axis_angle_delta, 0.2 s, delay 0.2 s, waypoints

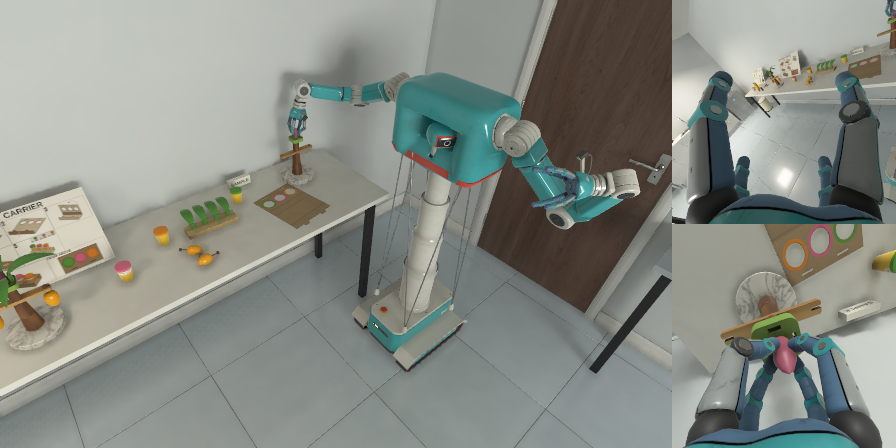R 275 -683 253, 20 -3 -98, 49 -86 13, 16, tips 0 -15 123, 15 0 122, 0 15 123, -15 0 122. L 188 468 522, 72 -69 -14, -66 -73 21, 126, tips 0 73 123, 73 0 123, 0 -73 123, -73 0 123. Base. Camera 1258 842 1163, -49 -60 -64, -78 62 2

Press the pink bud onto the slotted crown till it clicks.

right position: 0.0 0.0 -1.0; rotation: 0.07 -0.17 0.98 0.5; gripper: 0.1; thumb: 0.0 2.5 -1.7; index: -3.1 0.0 -2.4; middle: -0.1 -3.5 -2.7; ring: 3.3 0.0 -2.5
left position: 0.0 0.0 0.0; rotation: -0.02 0.05 1.00 0.8
base: 0.0 0.0 -0.1
